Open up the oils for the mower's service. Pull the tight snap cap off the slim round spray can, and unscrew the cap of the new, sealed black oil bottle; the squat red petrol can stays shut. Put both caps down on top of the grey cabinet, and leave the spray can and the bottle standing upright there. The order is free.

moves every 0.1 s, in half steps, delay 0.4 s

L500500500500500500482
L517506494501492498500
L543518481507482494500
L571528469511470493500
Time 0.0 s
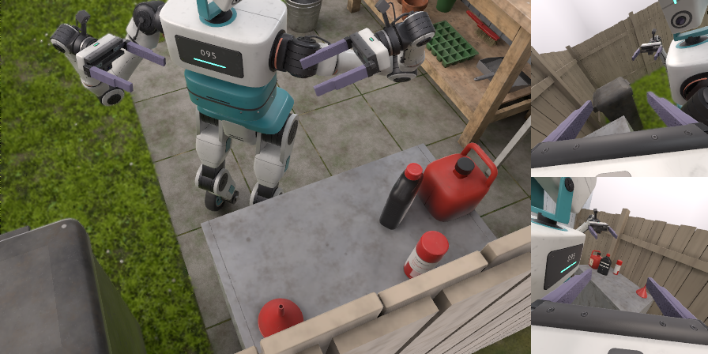C556 R420698463589507454456480412128e361765516 L521683442408529475483529594128e596726498

L591538462514460490500
L604546457517456487500
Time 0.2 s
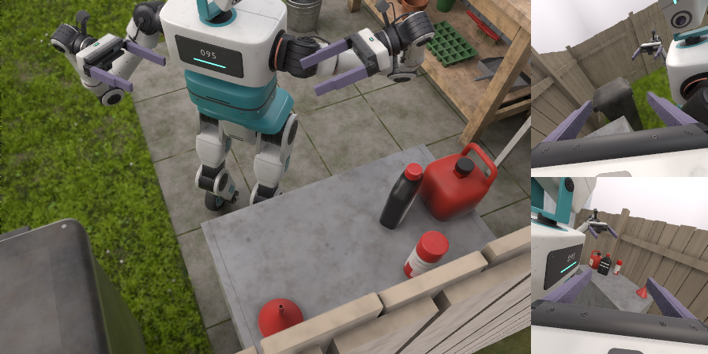C556 R420698463589507454456480412128e361765516 L522683442408529474483529594128e596726498

L610550455520454489500
L613556456522456488500
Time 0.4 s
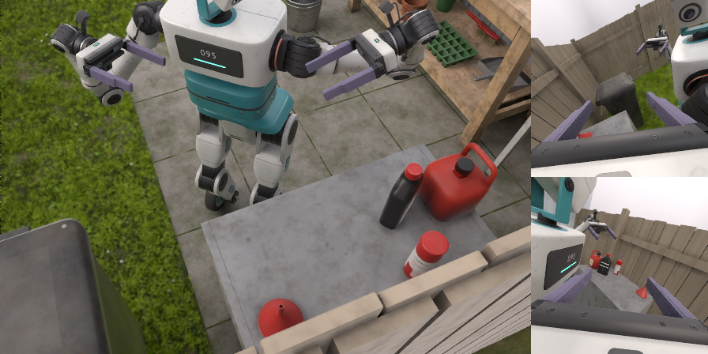C556 R420698463589507454456480412128e361765516 L530686439413533464472525593110e595727504

L613560458522458488500
L611562459524460488500e498478517
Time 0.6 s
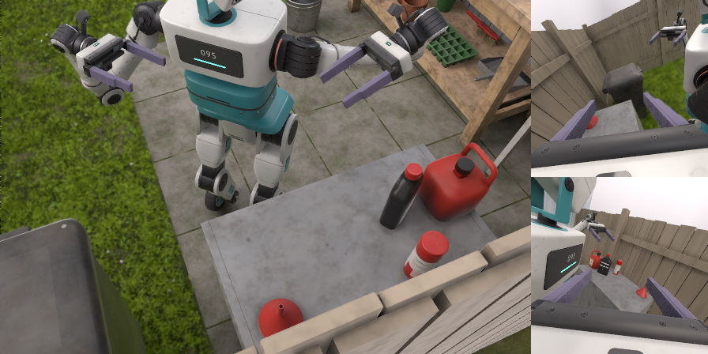C556 R420698463589507454456480412128e361765516 L538690435419537455461522589110e594727507

L607566460526462489500
L602570463528466489500
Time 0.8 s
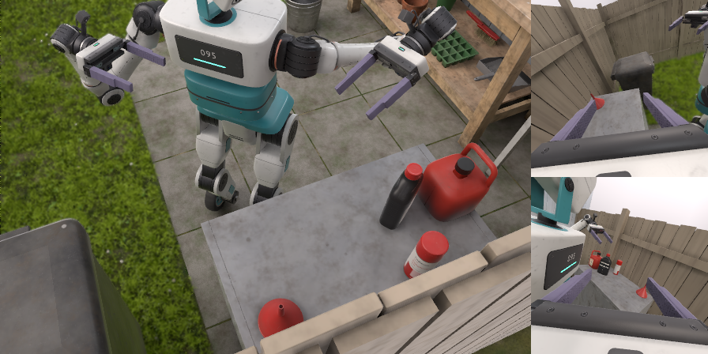C556 R420698463589507454456480412128e361765516 L551696430429544446447517583110e593725512

L597574467528472489500
L584572472526478489500
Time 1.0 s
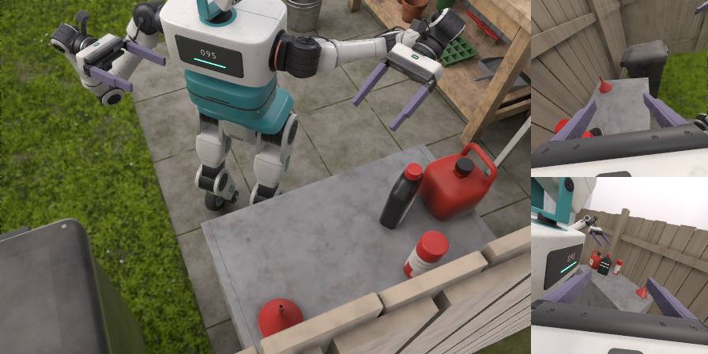C556 R420698463589507454456480412128e361765516 L563702426439552440436513576110e592723515

L566564477522484490500
L547550484519490493500
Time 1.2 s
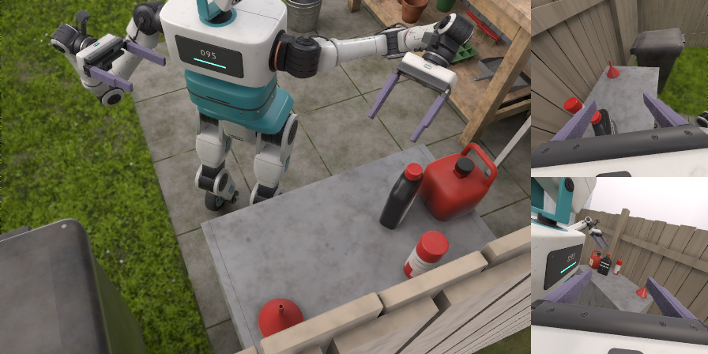C556 R420698463589507454456480412128e361765516 L578712421452562438425506565110e592719517

L532536490513496495500
L517522494507498496500
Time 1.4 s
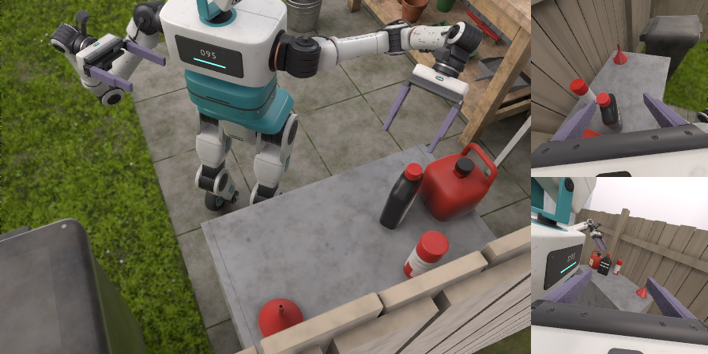C556 R420698463589507454456480412128e361765516 L585718419458568441421503561110e593717516

hold
hold
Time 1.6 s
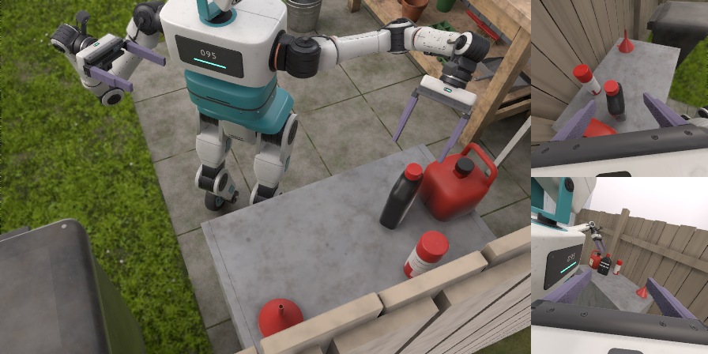C556 R420698463589507454456480412128e361765516 L592724417463574444418501557110e594714515

L500500500
hold
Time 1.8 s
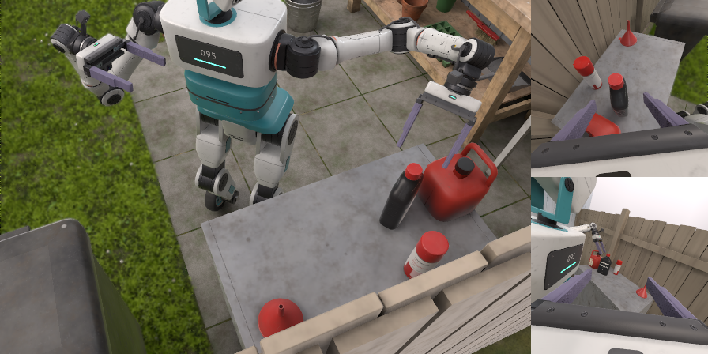C556 R420698463589507454456480412128e361765516 L595728416464577447417500556110e594712513

L496514491500502500500
L489538480500506500500
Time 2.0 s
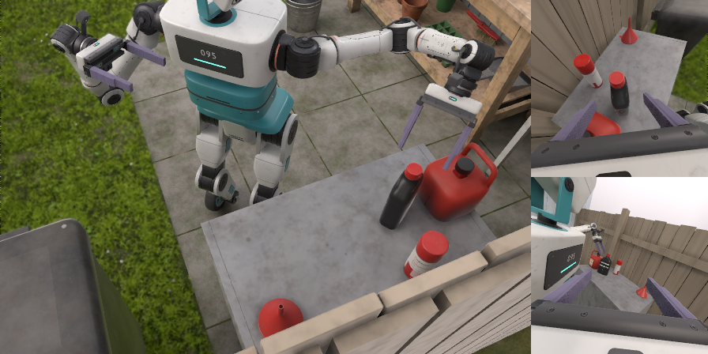C556 R420698463589507454456480412128e361765516 L595728416465578448417500556110e595712512

L482562470500508500500e501524489
L477580467e500528492
L477588467e499528494
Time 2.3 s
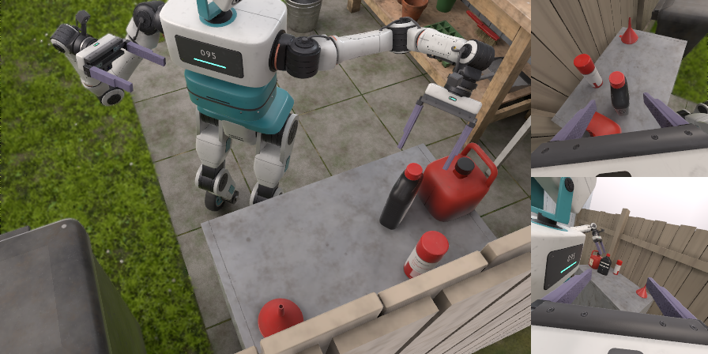C556 R420698463589507454456480412128e361765516 L595729415465578448417500556110e595712512

L478586471500498500492
L481572474
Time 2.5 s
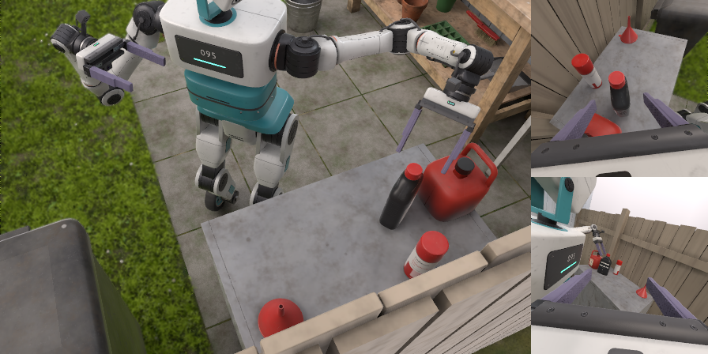C556 R420698463589507454456480412128e361764516 L593734413463578449418500558110e595714511

L485554481
L491532488
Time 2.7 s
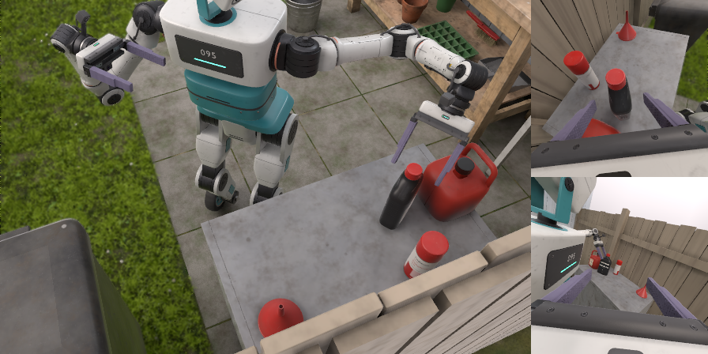C556 R420698463589507454456480412128e361764516 L591741410463578449419500559110e595716510

L497514495500500498492
hold
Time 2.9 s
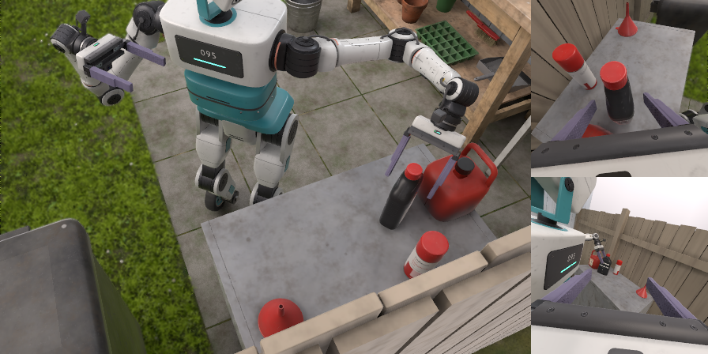C556 R420698463589507454456480412128e361764516 L589751406463578449419500559110e595718510

L500498500500500500492
L500498500
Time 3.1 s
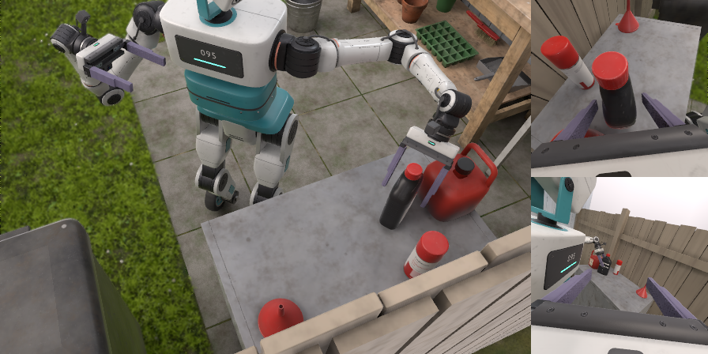C556 R420698463589507454456480412128e361764516 L587757404463578449419500558102e595719510

L500500500500500500492
hold
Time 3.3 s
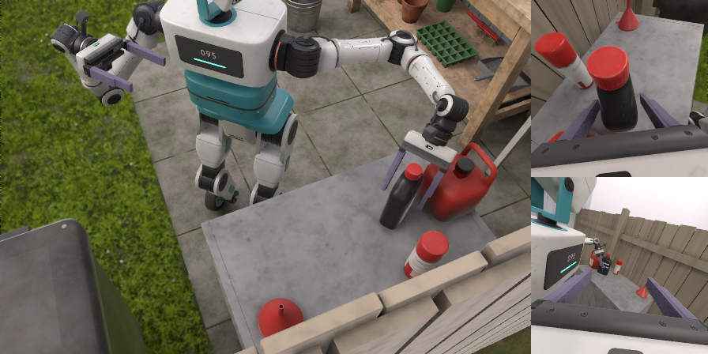C556 R420698463589507454456480412128e361764516 L587759403463578449419500558094e595720510

L500500502500500500492
hold
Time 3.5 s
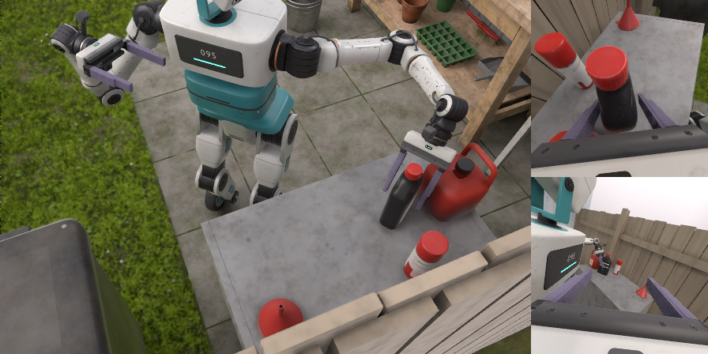C556 R420698463589507454456480412128e361764516 L587759403463578449419500558086e595720510

L500500500500500500492
hold
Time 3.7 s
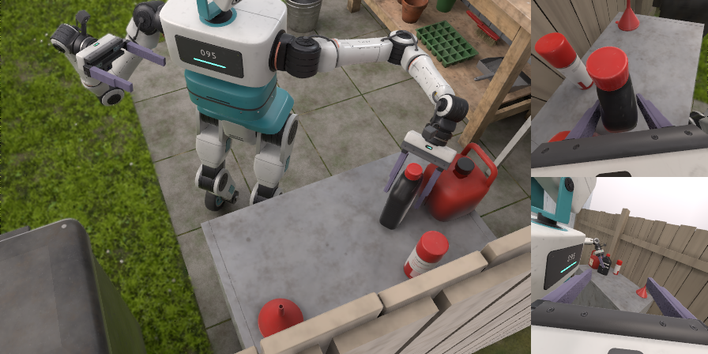C556 R420698463589507454456480412128e361765516 L587759403463578449419500558078e595720510

L500500500500500500492
hold
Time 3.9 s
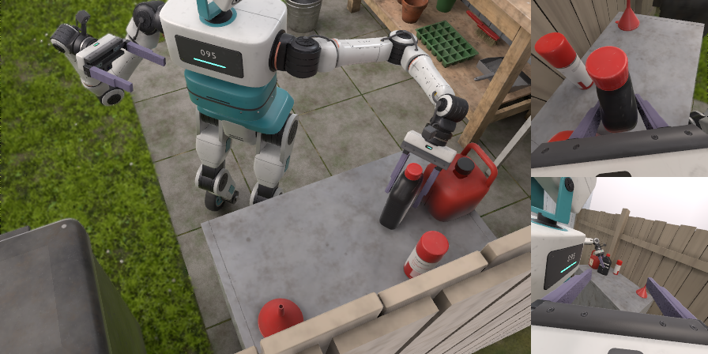C556 R420698463589507454456480412128e361765516 L587759403463578449419500558070e595720510

L500500500500500500492
hold
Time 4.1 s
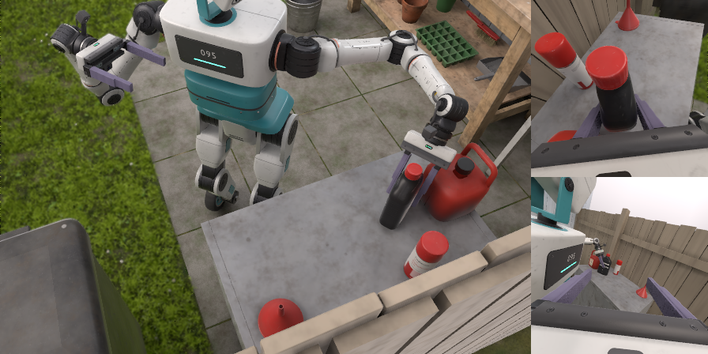C556 R420698463589507454456480412128e361765516 L587759403463578449419500558062e595720510

hold
hold
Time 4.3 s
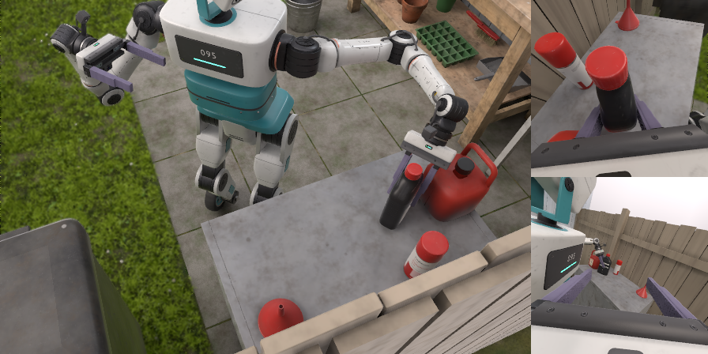C556 R420698463589507454456480412128e361765516 L587759403463578449419500558056e595720510

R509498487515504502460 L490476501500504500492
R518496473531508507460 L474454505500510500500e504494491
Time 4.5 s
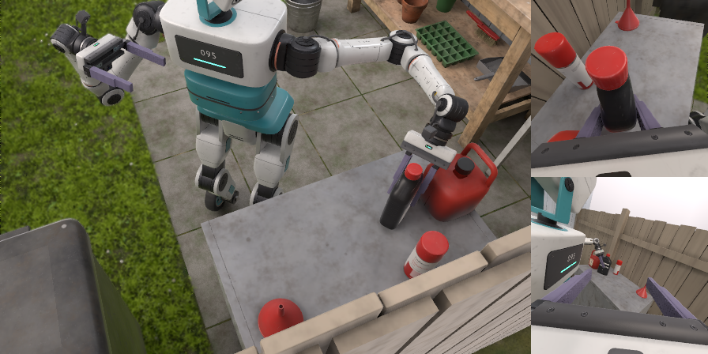C556 R420698463589507454456480412128e361765516 L587759403463578449419500558055e595720510

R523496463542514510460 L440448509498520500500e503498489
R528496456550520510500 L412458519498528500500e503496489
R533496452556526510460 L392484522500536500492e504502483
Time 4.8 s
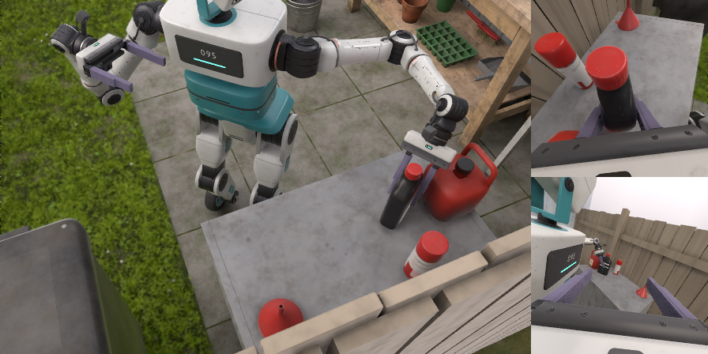C556 R421698462589508454456481412128e361765516 L587759404463578449419500559055e595720510

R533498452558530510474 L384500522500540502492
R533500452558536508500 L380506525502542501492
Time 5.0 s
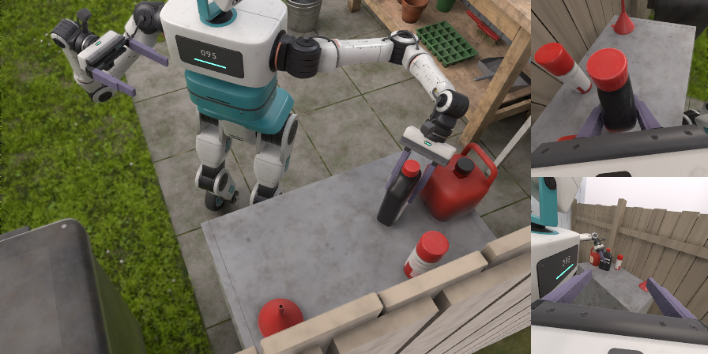C556 R423697458586518453453492412127e355759514 L583753404461578451422500563057e595719509

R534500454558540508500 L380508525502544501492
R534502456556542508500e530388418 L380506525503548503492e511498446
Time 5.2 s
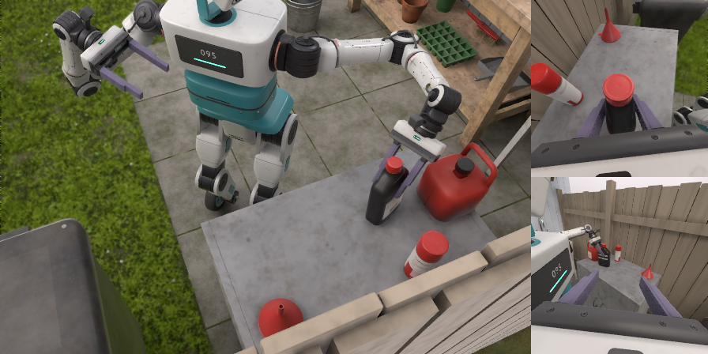C556 R427697454582531451447508416085e348747510 L572749406456578456430501571060e595718508

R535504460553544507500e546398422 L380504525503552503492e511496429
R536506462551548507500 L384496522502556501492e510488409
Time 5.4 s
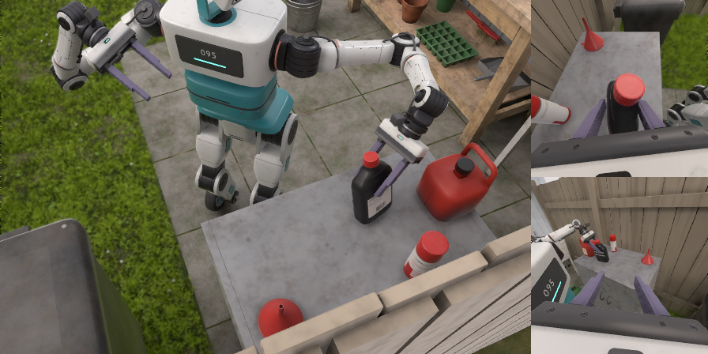C556 R430697448574545450437523426069e344733502 L559749408450578463442501581066e596719506

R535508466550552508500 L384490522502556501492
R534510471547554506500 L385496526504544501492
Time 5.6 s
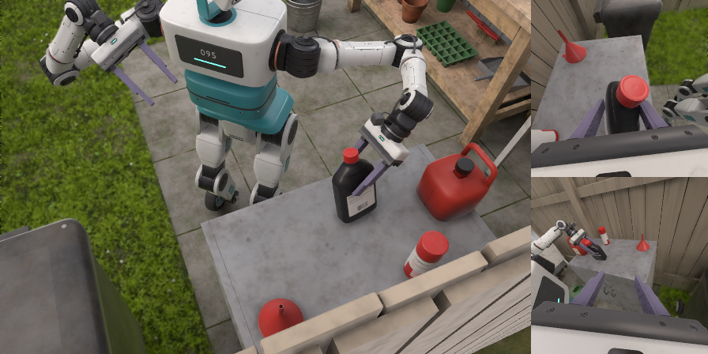C556 R434697444565558451426535443069e345719494 L546750411444578472456501590071e597718503

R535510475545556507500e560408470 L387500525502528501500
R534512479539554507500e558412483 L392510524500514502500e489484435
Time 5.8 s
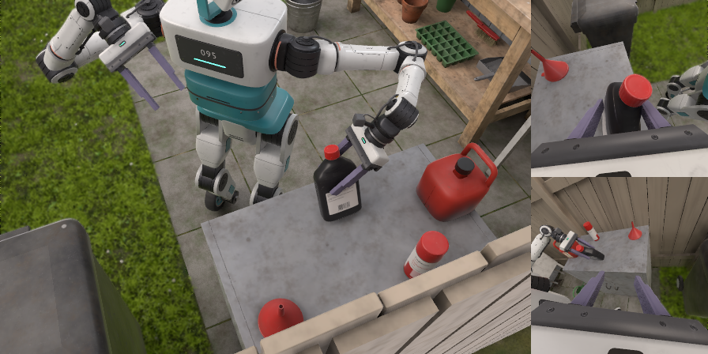C556 R438697439555570454417543465069e350708485 L533750413440578483475502597070e598717495

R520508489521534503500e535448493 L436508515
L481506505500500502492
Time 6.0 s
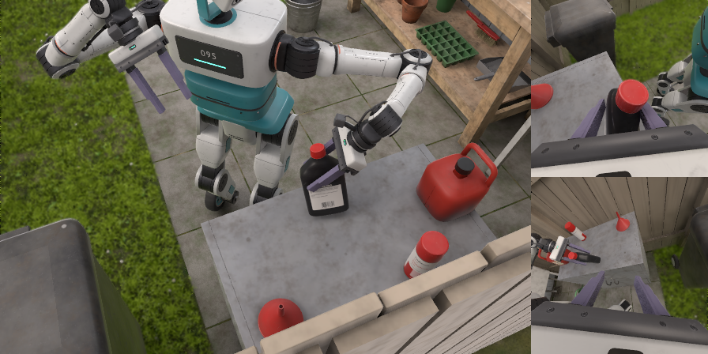C556 R443699435541582460410544497069e360693476 L518749416438578499498500600067e598714479

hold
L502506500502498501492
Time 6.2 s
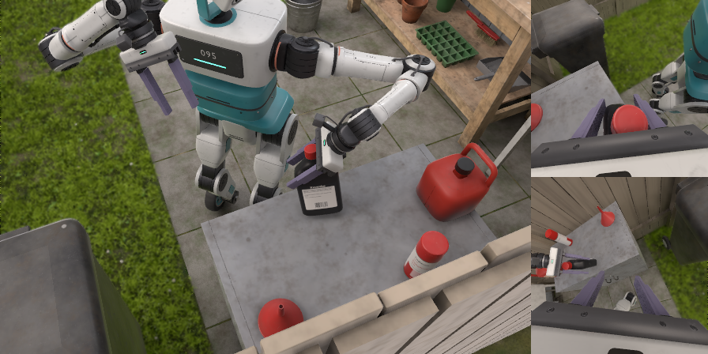C556 R445700433533588464410541517069e364688475 L508749418438578502504500600059e598712475

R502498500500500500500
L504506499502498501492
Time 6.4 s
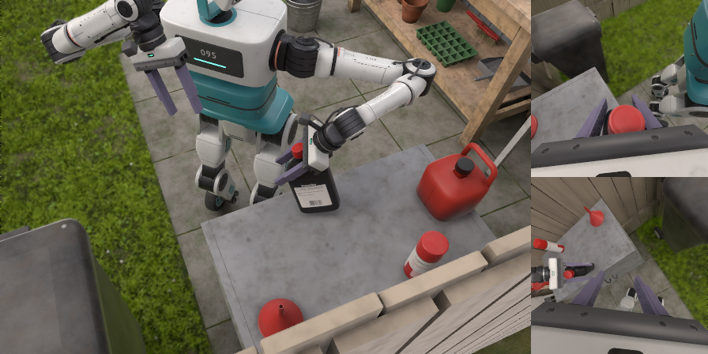C556 R447701432528590467412538528069e368681474 L503749420438578503505501600052e597711470

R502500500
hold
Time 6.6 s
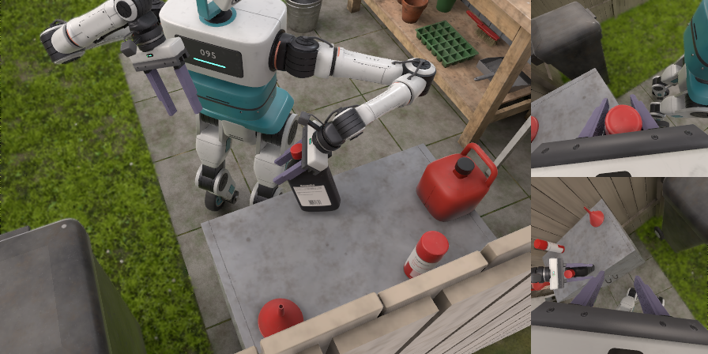C556 R447701432529590467412539528069e368682474 L503749420438578503506501600046e597711470

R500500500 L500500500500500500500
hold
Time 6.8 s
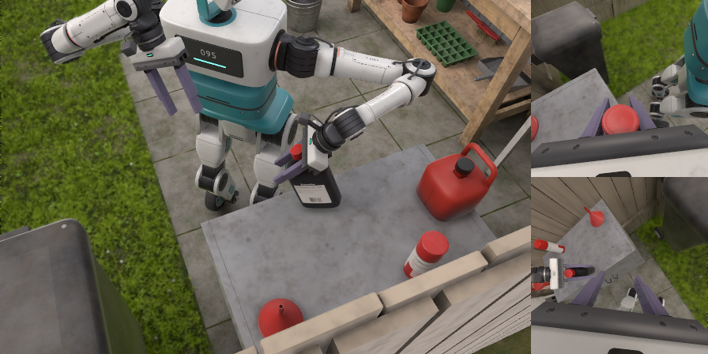C556 R447700432529590467412539528069e368681474 L503749420438578503506501600045e597711470

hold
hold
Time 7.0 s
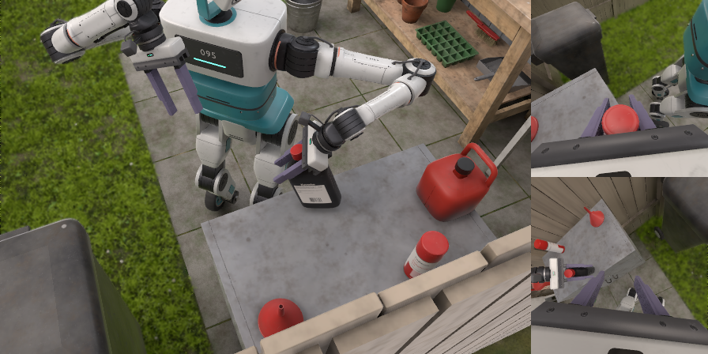C556 R447700432529590467412539528069e368681474 L503749420438578503506501600045e597711470

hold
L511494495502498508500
